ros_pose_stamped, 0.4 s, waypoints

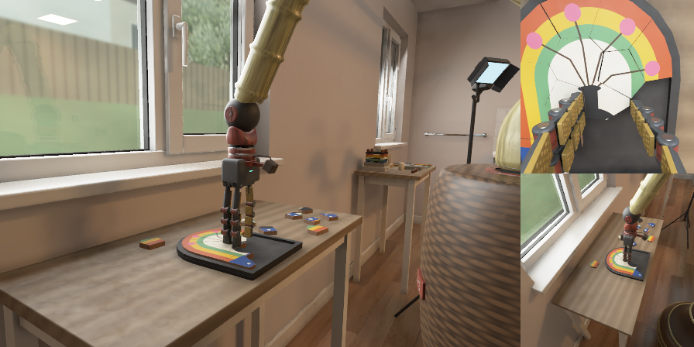R 573 -178 41, 0 0 -100, -23 -97 0, 58. Camera 296 576 289, 29 -95 -13, -96 -30 2
pose: {position: {x: 0.5730, y: -0.1782, z: 0.0408}, orientation: {x: 0.993, y: -0.117, z: 0.001, w: 0.002}}
gripper: {position: 0.0577}

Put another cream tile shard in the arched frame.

pose: {position: {x: 0.5731, y: -0.1790, z: 0.0472}, orientation: {x: 0.993, y: -0.121, z: 0.001, w: 0.001}}
gripper: {position: 0.0697}
